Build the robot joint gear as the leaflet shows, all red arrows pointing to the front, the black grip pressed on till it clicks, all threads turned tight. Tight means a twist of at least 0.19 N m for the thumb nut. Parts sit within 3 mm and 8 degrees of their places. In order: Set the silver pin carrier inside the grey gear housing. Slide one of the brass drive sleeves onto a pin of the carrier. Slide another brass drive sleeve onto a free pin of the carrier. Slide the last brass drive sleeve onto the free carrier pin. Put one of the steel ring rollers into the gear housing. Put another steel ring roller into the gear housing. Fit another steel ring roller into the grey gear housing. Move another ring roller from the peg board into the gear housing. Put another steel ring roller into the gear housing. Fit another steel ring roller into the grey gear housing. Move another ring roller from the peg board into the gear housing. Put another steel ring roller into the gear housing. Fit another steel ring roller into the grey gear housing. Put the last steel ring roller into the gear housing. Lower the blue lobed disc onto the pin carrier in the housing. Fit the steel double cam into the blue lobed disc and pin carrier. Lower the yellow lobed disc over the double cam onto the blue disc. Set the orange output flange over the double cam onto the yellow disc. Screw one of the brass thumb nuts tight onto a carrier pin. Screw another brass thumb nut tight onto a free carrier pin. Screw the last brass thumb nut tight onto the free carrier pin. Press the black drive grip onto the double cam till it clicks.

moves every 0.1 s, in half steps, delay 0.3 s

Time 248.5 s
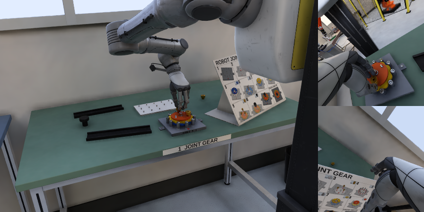C522 R623538565500600500465500594104t509490633i525612635m507613635r489613631e711487503 L515606517499600500443499582023t515469634i526429635m507428635r489453560e466525471

L498500496503386499500r500501506e440502412
L497500494503388499500r500501505
L500500493504392498500r500502504e467540405
L504498493505394496500r500501503e496602387
L504500493504392498500e526634388
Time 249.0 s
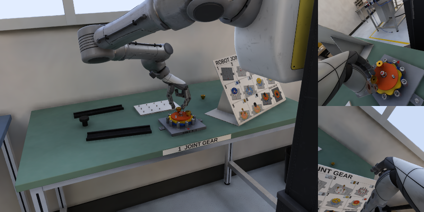C522 R624538565500600500465500594104t509490633i525612635m507613635r489613631e712487503 L514606517498600499400498493024t515469634i526429635m507429635r489455567e449526450

L503500495504388500500r500500501e555640405
L504498498503384502500
L504498498503382502500
L504500498503384502500
L504500498502384504500
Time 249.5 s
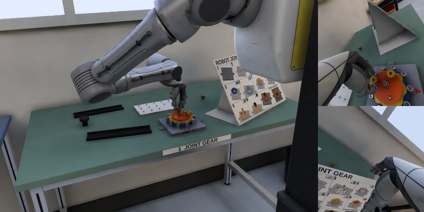C522 R623538564500600500465500594104t509490633i525612635m507613635r489613631e711487503 L514606516500600498451499413024t515469634i526429635m507429635r489456571e450549425

L503498499502382504500
L504498498502382504500e640566546
L504498498500412504500
L502498497500458504500
hold
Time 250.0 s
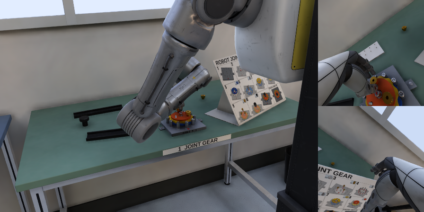C522 R624538565500600500465500594104t509490633i525612635m507613635r489613631e711487503 L515606517502600500552499414024t515469634i526429635m507429635r489456571e480578420

L499498495
hold
hold
L501504498t500498500i500501500m500502500
L500508500t501495500i500504500m500505500
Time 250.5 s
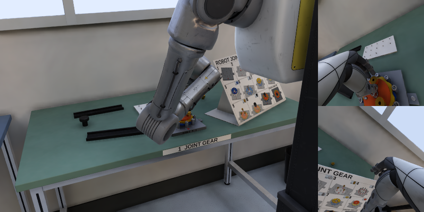C522 R623538565500600500465500594104t509490633i525612635m507613635r489613631e711487503 L515606516500600500574500433024t515469634i526429635m507429635r489456571e493583425

L499506497498506499500m500505500
L499502497498518499500i500504500m500501500
L498500496500554500500t500496499i499501500m500503499
L498500496501592498500t501487496i499505498m500507497r500500498e389454464
L496500495501610498500t502479492i498508497m499511495r500500497
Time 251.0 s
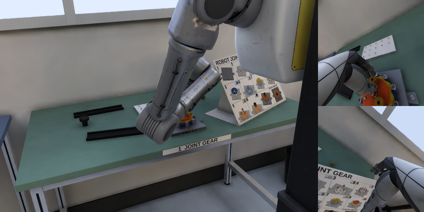C522 R624538565500600500465500594104t509490633i525612635m507613635r489613631e711487503 L515607516500600500572500430018t516466635i526432635m507431636r489456571e493583425

L495498497501614498500t502478492i499509497m499512495r500500497
L497498498499616497500t502479492r500500497e372394505
L496498500499616497500t502479492r500500497
L497498501499616497500t501479493r500500497
L497498501500614496500t501479493r500499497
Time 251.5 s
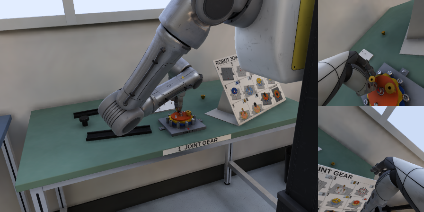C522 R623538564500600500465500594104t509490633i525612635m507613635r489613631e711487503 L515608516498600500495499400015t516464634i526433635m506432635r489456568e468570418

L495498501498612496500t501478493r500499497e453366597
L495498501498610496500t501478492r500499497
L496498502499610497500t501478492r500499497
L500496504499614497500t501479493
L501496503498616499500t501479492i498509497r500499499
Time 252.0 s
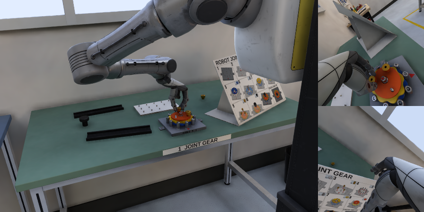C522 R623538564500600500465500594104t509490633i525612635m507613635r489613631e711487503 L514608516498600500411498454015t516464634i526434635m506433635r489455563e445537434

L502496504498616499500t501479492r500499499
L503496502497616501500t501479492
L503496502497618501500t500480492
L504498500499616502500t500480492e580486586
L507496500499616502500t500480493
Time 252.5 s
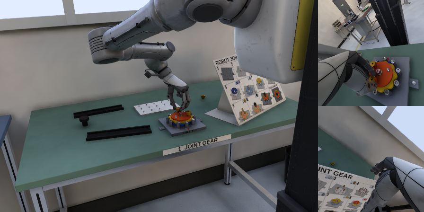C522 R623538565500600500465500594104t509490633i525612635m507613635r489613631e711487503 L514608517500600501414500551015t516464634i526433635m506432635r489454560e455528458

L505496499499616502500t500479493
L505496499499610502500t500479493e556480551
L504496498499574502500t500479493
L504496498499532502500t500479493
Lt500479493
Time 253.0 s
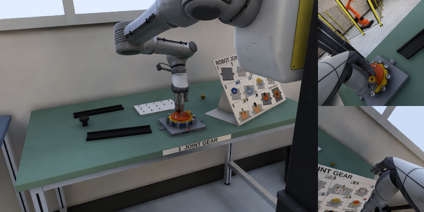C522 R624538565500600500465500594104t509490633i525612635m507613635r489613631e711487503 L514608517501600500501500600015t516464634i526433635m506433635r489454560e472526475

Lt500479493
Lt500483495i498508498m500509497
Lt500494498i499503499m500503499
L502496497t500500499i500499500m500500499
L502494497502498501500t500501500m500500499
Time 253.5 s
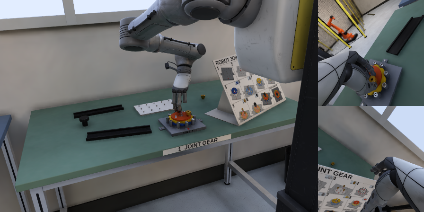C522 R623538565500600500465500594104t509490633i525612635m507613635r489613631e711487503 L515608517500600499524501597015t516464634i526433635m506432635r489454560e476523479

L501490498502492501500i500499500m500499500
L499490497500456500500t500501500e491498495
L497494498500414500500i500499499m500497500e474504480
L497498498501390498500t500502500m500499500
L495498497501384498500t500502500i500499500m500499500r500501502
L496498495501382498500t500502500e435512437
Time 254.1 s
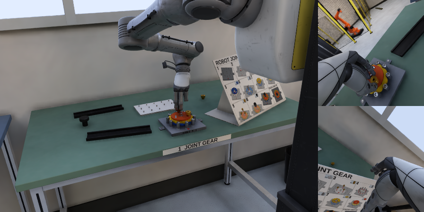C522 R624538565500600500465500594104t509490633i525612635m507613635r489613631e711487503 L515606517499600500493500600020t516467634i526430635m506430635r489454560e473523477

L496498495501382498500r500501505
L498498496501384498500t500501500m501500500r500501506
L497498494501384498500t500501500r500501506e433502412
L497498494501384498500m501499500r500501505
L496500495503386499500r500501504
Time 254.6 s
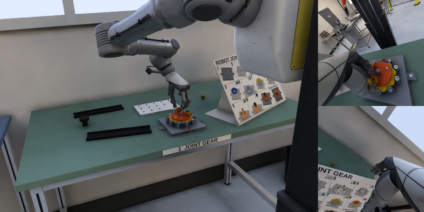C522 R623538565500600500465500594104t509490633i525612635m507613635r489613631e711487503 L514606517499600500415499552023t515469634i526429635m506429635r489455564e459525464

L501500494504392498500e465536408
L506496494504398498500e493596392
L504498493504396498500e522632390
L500500496503388499500e549640404
L502500497504384500500
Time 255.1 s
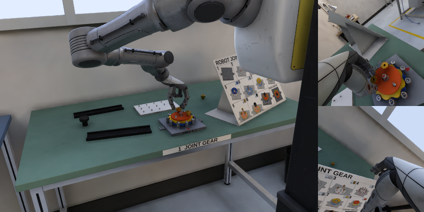C522 R624538565500600500465500594104t509490633i525612635m507613635r489613631e711487503 L514606517499600499410498456024t515470634i526429635m507429635r489457571e444527442

L503498499503382502500
L503498499503382502500
L503498499502382504500
L501500498502382504500
L503498499501382503500e638568545
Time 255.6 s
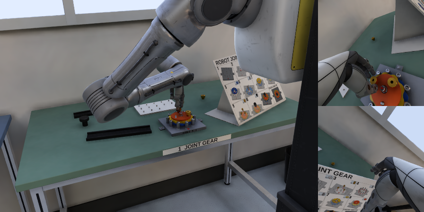C522 R624538564500600500465500594104t509490633i525612635m507613635r489613631e711487503 L515606516501600499489499401024t515470634i526429635m507428635r489457571e458561420

L505498496500408504500
L502498497500452504500
hold
hold
hold
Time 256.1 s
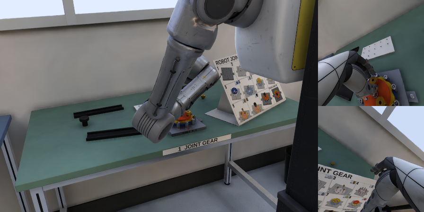C522 R624538565500600500465500594104t509490633i525612635m507613635r489613631e711487503 L515606516501600500573499432024t515470634i526429635m507428635r489457571e490581425

hold
L501502498t500499500m500502500
L501506498t501496500i500504500m500505500
L499506497500506500500
L498502496500518500500t501496500m499500500
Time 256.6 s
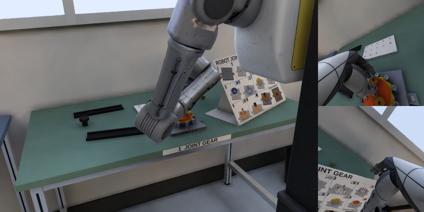C522 R624538565500600500465500594104t509490633i525612635m507613635r489613631e711487503 L515606516500600500575500433024t515470634i526429635m507429635r489457571e492582426

L498500496500554500500t500498499i499500500m500502499e432476477
L498500496501592498500t501490497i499504499m500506498r500500498
L496500495501612498500t501482494i498508497m500511496r500500497
L496498495501616498500t502480493i499509497m499511496r500500497e368410481
L497498498499616497500t501480493i499509497m499511495r500500497
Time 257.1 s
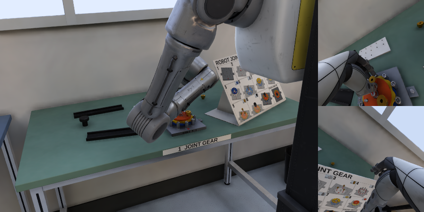C522 R624538565500600500465500594104t509490633i525612635m507613635r489613631e711487503 L515608516499600499554500416018t516466634i526432635m507431635r489457571e486580423

L497498498499616497500t501481493r500500497
L497498498499616497500t501481494m500511496r500500497
L496498500499614497500t501480493r500499497
L495498501498610496500t501480493r500499497
L495498501498606496500t501480493m500510496r500499497e489396602
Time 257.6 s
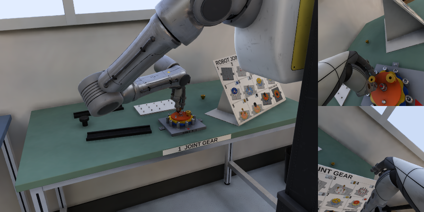C522 R623538565500600500465500594104t509490633i525612635m507613635r489613631e711487503 L515608516498600500454499411015t516464633i526434634m506432635r489456566e455557422

L496496502499606497500t501480493
L499496502499612497500t501481493r500499498
L501496503498616499500t501481493
L502496504498616499500t500481493r500498499
L503496502497616501500t500481493
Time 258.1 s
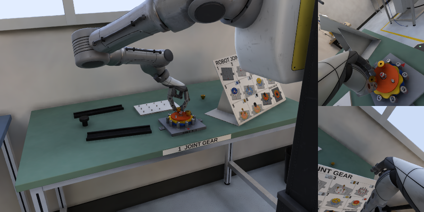C522 R624538565500600500465500594104t509490633i525612635m507613635r489613631e711487503 L514608516499600501401499489015t516464633i526434634m506432635r489455562e446528444

L503496502497616501500t500481493e582490594
L506496501499616502500t500481493
L506496501499616502500t500481493
L505496499498618503500t500481493e569488561
L505496499498614503500t500481493
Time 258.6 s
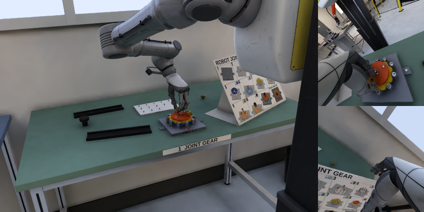C522 R623538565500600500465500594104t509490633i525612635m507613635r489613631e711487503 L514608517501600501441500580015t516464633i526434635m506432635r489453560e462526466

L505496499499580502500t500481493
L504496498t500481494
L502496497502508501500t500481494
Lt500481494
Lt500481493
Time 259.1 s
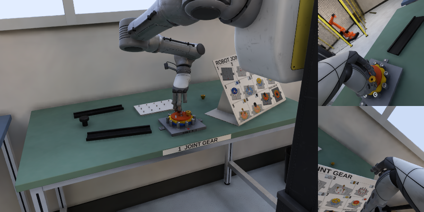C522 R624538565500600500465500594104t509490633i525612635m507613635r489613631e711487503 L515608517500600500523500597015t516464633i526433635m507432635r489453560e475524479

Lt499484495i498507498m500509497
Lt500493498i499503499m500504499
L502496497500498500500t500501500i501500500m500500499
L502494497i501500500m500500499
L501490498500494500500i500499500m500499500
L501490498500460500500t500500499m500499500
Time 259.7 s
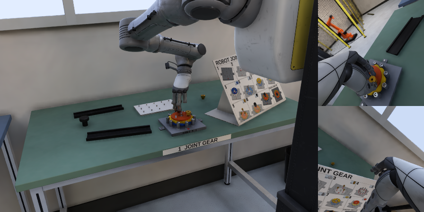C522 R624538565500600500465500594104t509490633i525612635m507613635r489613631e711487503 L515608517500600500524500597016t516465634i526433635m507432635r489453560e476523479

L498494499500418500500t500501500i499499500m500498500e475506479
L495498497501392498500i499499499m500499500
L495498497501384498500
L496498495501384498500t500501500r500501501e437510438
L496498495501382498500t500502500i500500501r500502505
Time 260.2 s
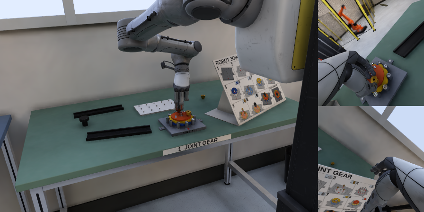C522 R624538565500600500465500594104t509490633i525612635m507613635r489613631e711487503 L515606517499600500495500600019t516466633i526431635m507430635r489453560e473524477

L498498496501382498500i500499501m500499500r500503507
L499498495501384498500r500502507e433504412
L499498495503386499500r500501506
L497500494503386499500
L500500493504390498500e465538405
